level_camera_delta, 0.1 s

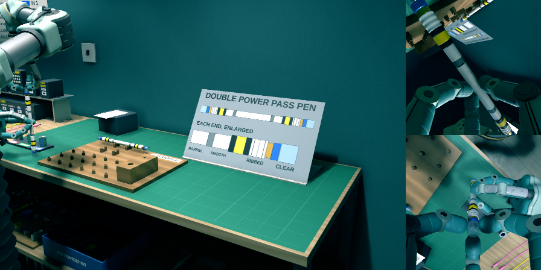R -564 222 1218, 0 100 1, -93 0 38, 16, tips 0 -16 132, 14 8 132, -15 8 132. L -569 329 1212, 100 -1 1, -1 0 100, 5, tips 0 16 147, 5 -6 143, -6 -6 144. Base. Camera 446, 0 29 96, 100 0 0

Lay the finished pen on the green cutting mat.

R516477489500500500508t500496500i503502500m497502500 L500503500499500501495t500480489i486512489m515511489 B500500500
